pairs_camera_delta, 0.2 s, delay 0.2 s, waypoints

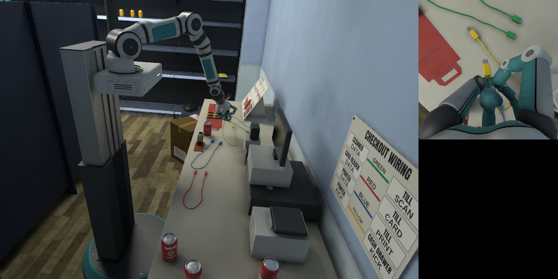R 125 -134 1679, 36 68 64, 0 69 -73, 27, tips 0 27 103, 25 -8 108, 1 11 137, 16 -21 73, -11 3 136. Base. Camera 760, 5 -88 -46

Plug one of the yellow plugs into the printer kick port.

position x=+1 y=-4 z=-36 rotation rx=+5.0 ry=+14.7 rz=-1.1 grip=+2 thumb thumb_x=+0 thumb_y=+5 thumb_z=-13 index index_x=+0 index_y=+0 index_z=+0 middle middle_x=-11 middle_y=-7 middle_z=-9 ring ring_x=-3 ring_y=+2 ring_z=+15 little little_x=+14 little_y=+4 little_z=-12 | base forward=-1 left=+0 turn_left=+0.0
